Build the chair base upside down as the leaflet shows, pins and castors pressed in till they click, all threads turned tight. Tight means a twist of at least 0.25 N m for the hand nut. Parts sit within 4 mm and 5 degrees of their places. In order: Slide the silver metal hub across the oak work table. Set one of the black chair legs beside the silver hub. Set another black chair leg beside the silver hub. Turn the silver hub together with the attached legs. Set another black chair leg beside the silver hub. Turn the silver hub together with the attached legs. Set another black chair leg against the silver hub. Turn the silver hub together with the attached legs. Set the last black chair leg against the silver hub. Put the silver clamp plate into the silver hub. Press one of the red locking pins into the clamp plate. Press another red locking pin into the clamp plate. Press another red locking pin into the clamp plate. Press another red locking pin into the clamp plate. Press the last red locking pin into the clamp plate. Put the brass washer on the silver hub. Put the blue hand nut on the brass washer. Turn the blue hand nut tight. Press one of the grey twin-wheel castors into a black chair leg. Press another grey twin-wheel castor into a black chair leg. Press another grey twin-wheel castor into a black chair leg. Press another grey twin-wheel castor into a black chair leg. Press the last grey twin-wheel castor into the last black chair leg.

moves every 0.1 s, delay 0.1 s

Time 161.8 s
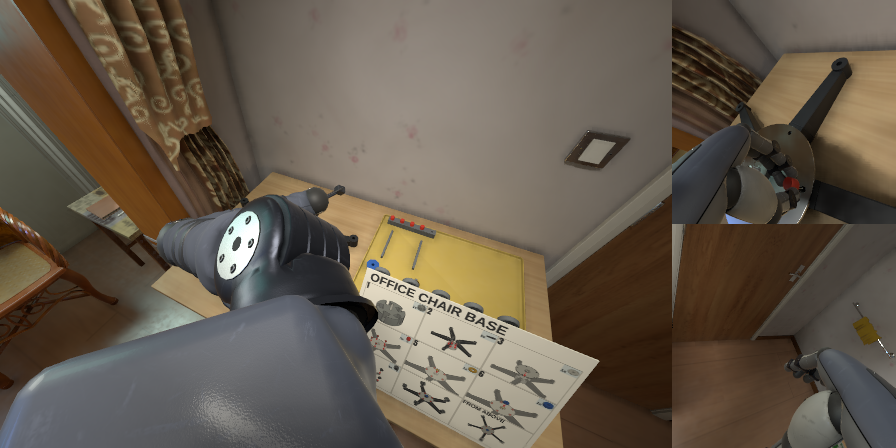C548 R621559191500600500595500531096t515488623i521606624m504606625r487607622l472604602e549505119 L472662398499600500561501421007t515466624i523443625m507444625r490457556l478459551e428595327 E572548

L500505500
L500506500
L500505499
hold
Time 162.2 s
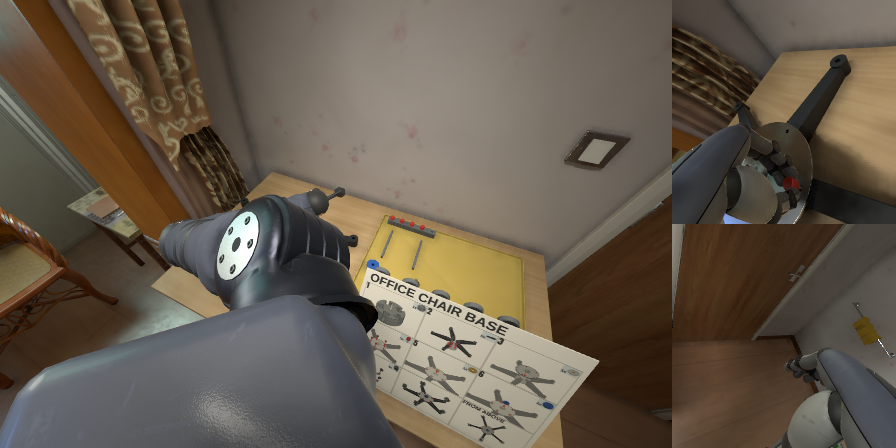C548 R621559191500600500595500531096t515488623i521606624m504606625r487607622l472604602e549505119 L472664398498600500561501421007t515466624i523443625m507444625r490457556l478459551e428596327 E572548

Lt500485495i499508497
hold
L501501500t500482493i498510496m499509495
L501505500t502473489i497514495m499514493
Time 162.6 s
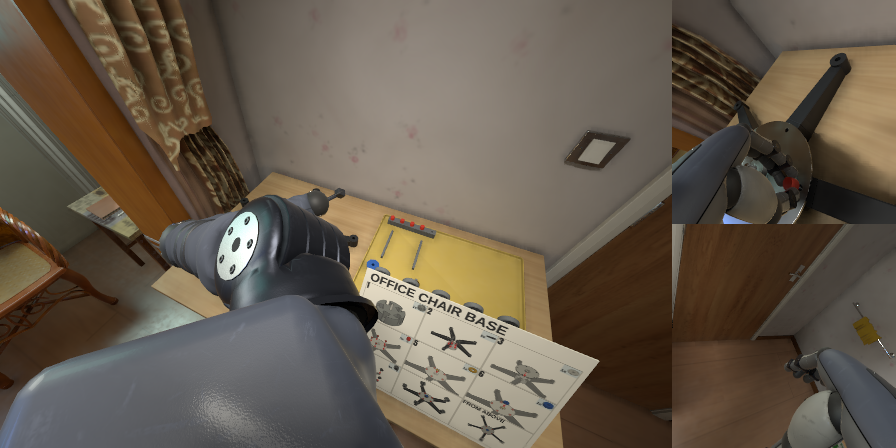C548 R621559191500600500595500531096t515488623i521606624m504606625r487607622l472604602e549505119 L472664398498600500561501421007t515466624i524443625m507444625r490457556l478459551e428596327 E572548

L501509500t502472488i497514494
L501514500
L502515501m498515492e503503501
L502514500
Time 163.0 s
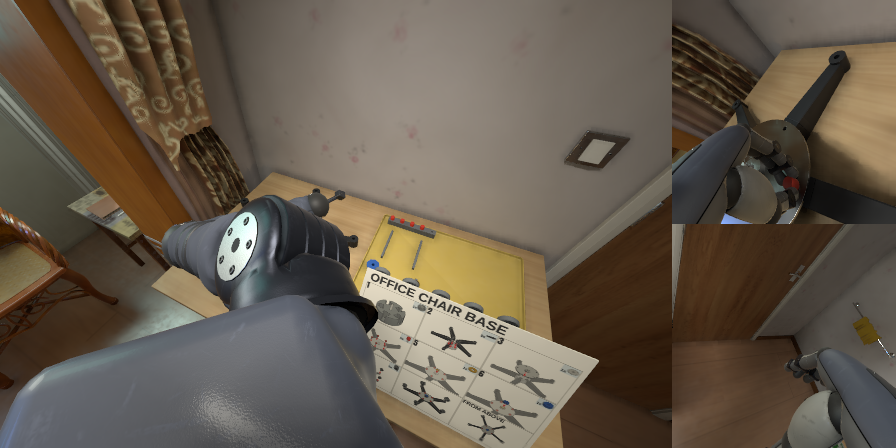C548 R621559191500600500595500531096t515488623i521606624m504606625r487607622l472604602e549505119 L472666398498600501561502421006t514465624i524444625m508443625r490457556l478459551e429597327 E572548

L501510500499500499500
L501502500t506472488
L501498500
L501497501
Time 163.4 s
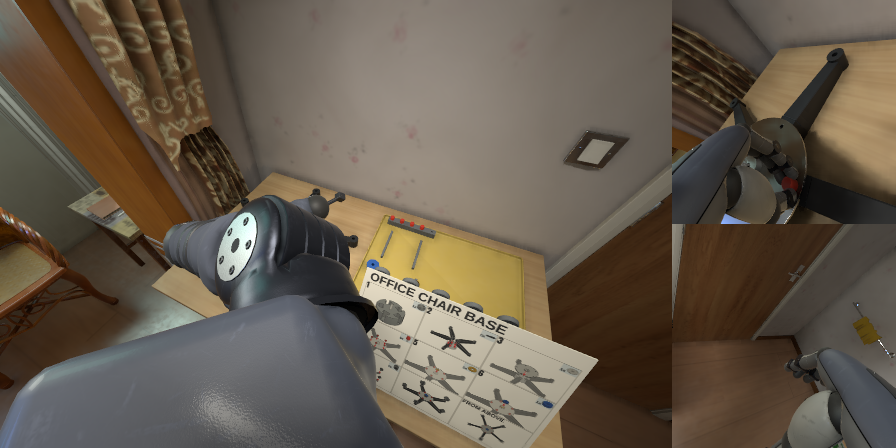C548 R621559191500600500595500531096t515488623i521606624m504606625r487607622l472604602e549505119 L473668398499600500561501421006t512465623i524445624m508442625r490457556l478459551e429597327 E572548

hold
hold
Lt505479491i498510496m498512494
Lt501493498i499503499m499504498
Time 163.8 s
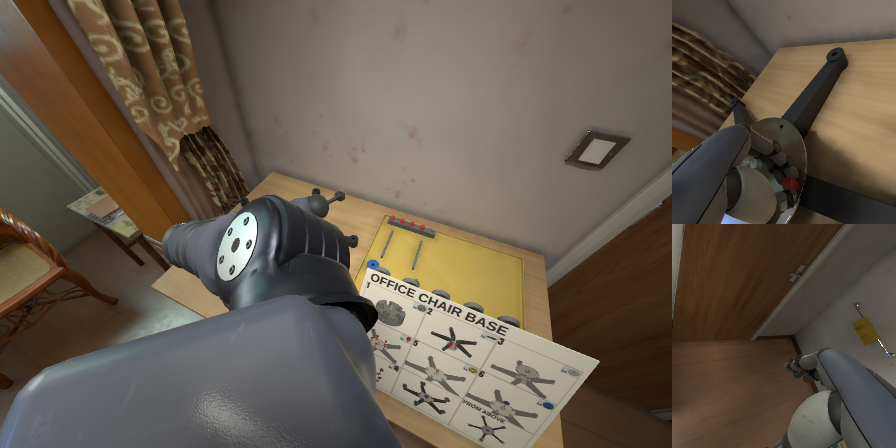C548 R621559191500600500595500531096t515488623i521606624m504606625r487607622l472604602e549505119 L472667398499600500561500421006t512465624i524445625m508442626r490457556l478459551e429597327 E572548

Lt500501500i500499500m500499500
L501498500t500502500i500498500m501498500
Lt500503500i500497500m501497500
Lt500504500i500496500m501496500
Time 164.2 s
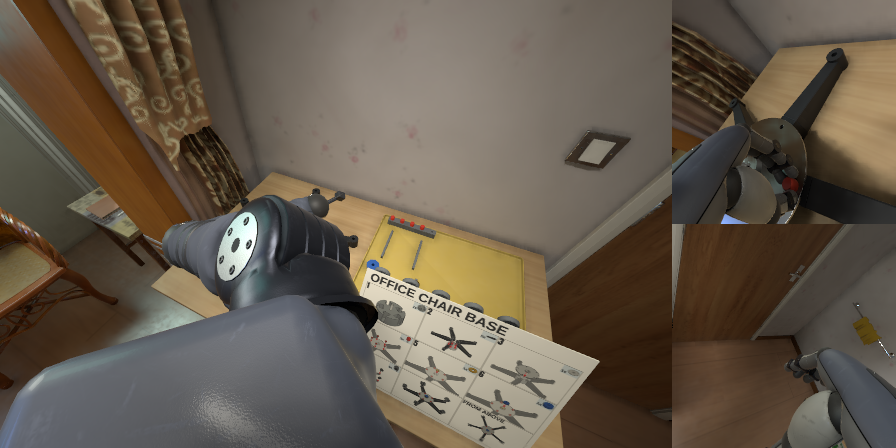C548 R621559191500600500595500531096t515488623i521606624m504606625r487607622l472604602e549505119 L473667398499600500561500421010t512467624i524443625m507440626r490457556l478459551e429597327 E572548

Lt502508500i500491500m500490499r500502504l500500503
Lt502506500i500491500m499491499r500501504l500501503
Lt502504501m498495500r500502507l501502506
Lm499500500r500500504l501501503
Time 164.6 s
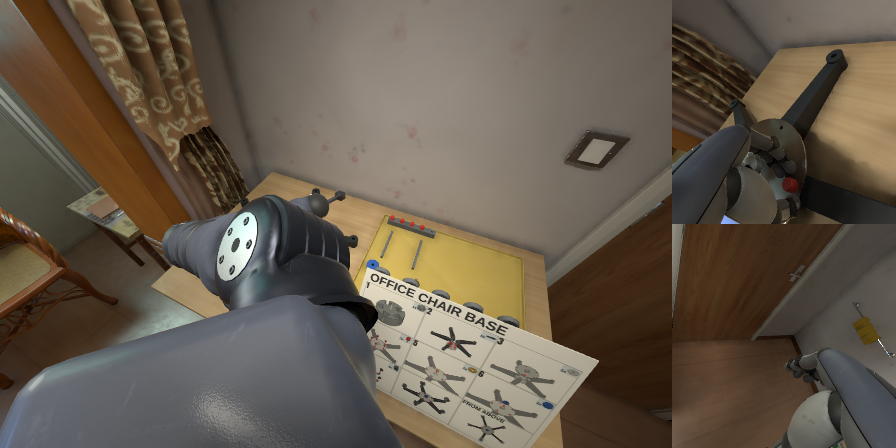C548 R621559191500600500595500531096t515488623i521606624m504606625r487607622l472604602e549505119 L473667398499600500561500421025t513474624i524435625m508432625r490458559l478459553e429597327 E572548

L500498500t501500500r500500504l500500503
L505487501500501500500m500501500r500500502l500500502
L514476501500502500500t501500500i499500500r500500502
L533477502500504500500e510496519
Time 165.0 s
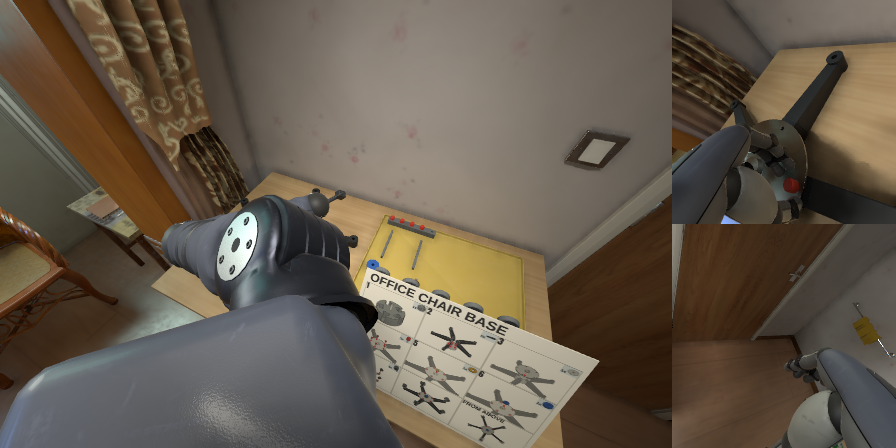C548 R621559191500600500595500531096t515488623i521606624m504606625r487607622l472604602e549505119 L474665398499600500560500420028t514475624i524432625m507431625r490459564l478460557e429596327 E572548

L551484504500507500500r500500501l501500501e522500528
L560492506500508500500r500501501e531503532
L561497506499509500500
L561499505499510500500r500501501
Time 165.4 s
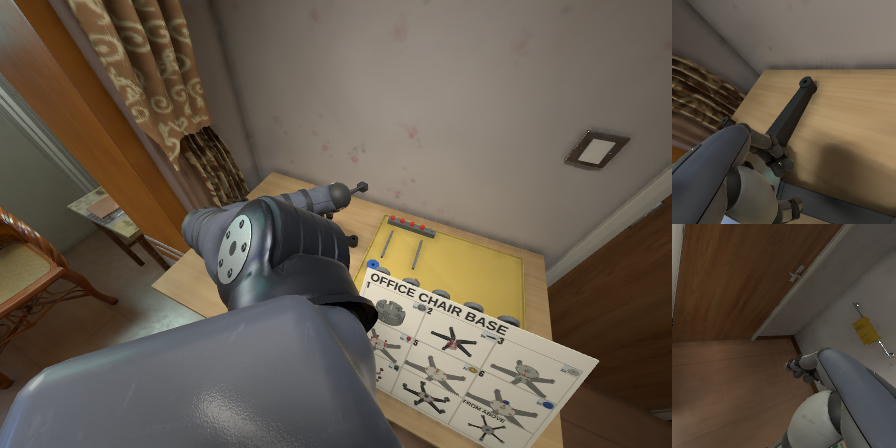C548 R621559191500600500595500531096t515488623i521606624m504606625r487607622l472604602e549505119 L496657400499600500552501415028t515475624i523432625m507431625r490459565l479460559e441597340 E572548

L561499504500510500500l500501501
L561499504500510499500
L561499505500511499500e543506517
L561500505500511499500e545507513
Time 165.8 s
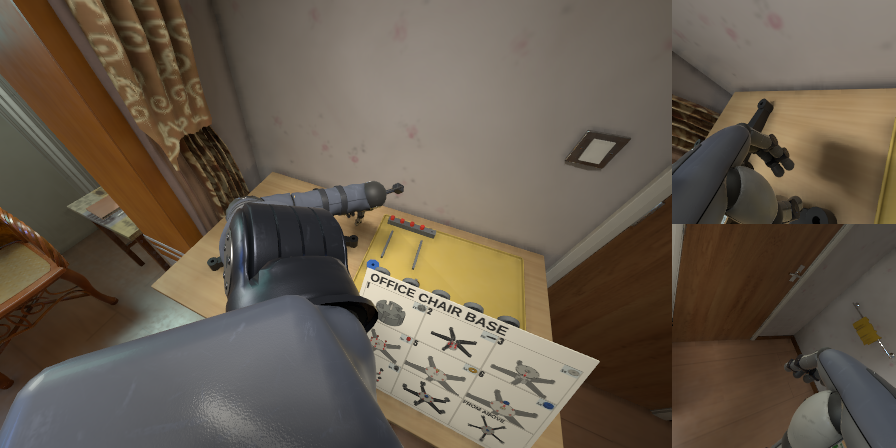C548 R621559191500600500595500531096t515488623i521606624m504606625r487607622l472604602e549505119 L519657401499600500541500409028t515475624i523432625m507431625r490460566l479461560e455599348 E572548

L561500505500511499500
L561500504500511499500
L562500505500510499500
L562501504500510499500
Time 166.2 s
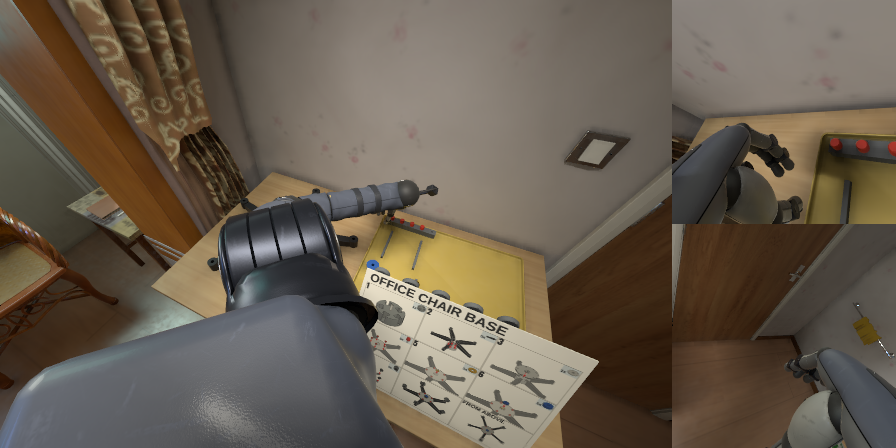C548 R621559191500600500595500531096t515488623i521606624m504606625r487607622l472604602e549505118 L544657403499600500525500403028t515475624i523432625m507432625r490460566l479461560e475603351 E572548

L561502504500509499500
L556505504500508499500
L549509503500507499500
L534514501501505499500
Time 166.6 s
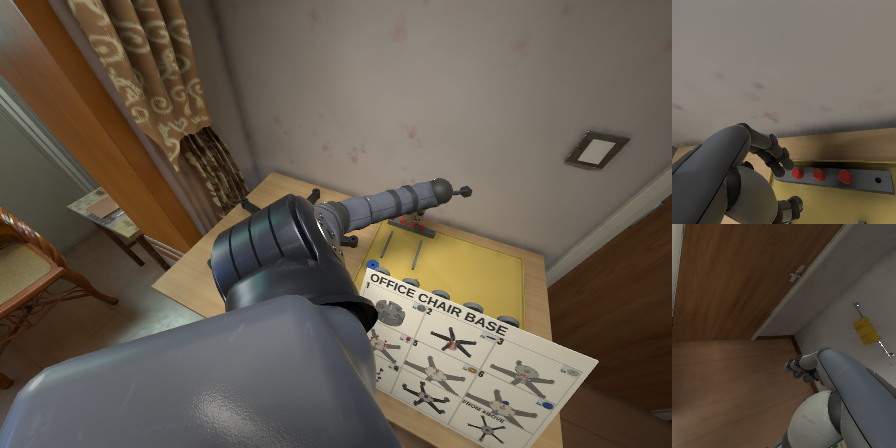C548 R621559191500600500595500531096t515488623i521606624m504606625r487607622l472604602e549505119 L570658405499600499513499401028t515475624i523432625m507432625r490460566l479461560e498606350 E572548

L519516500
L508512500
L502505500
hold
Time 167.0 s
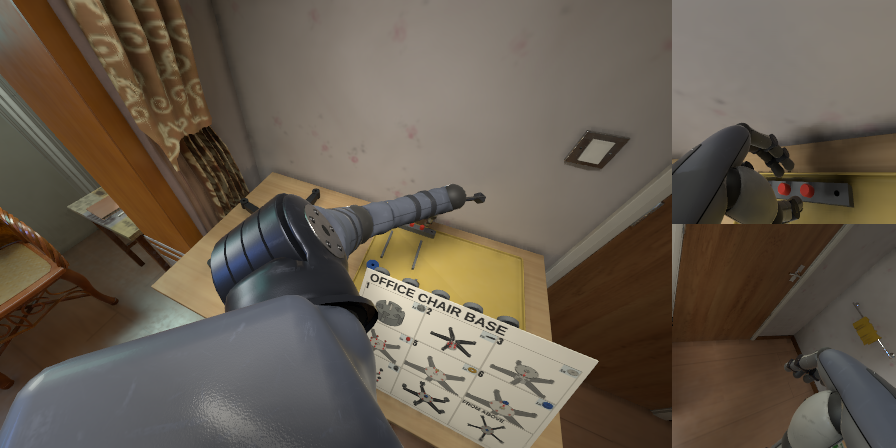C548 R621559191500600500595500531096t515488623i521606624m504606625r487607622l472604602e549505119 L580663406499600500508500400028t515475624i523432625m507432625r490460566l479461560e509606346 E572548

hold
L500511500
L500521500500501500500
L500523499
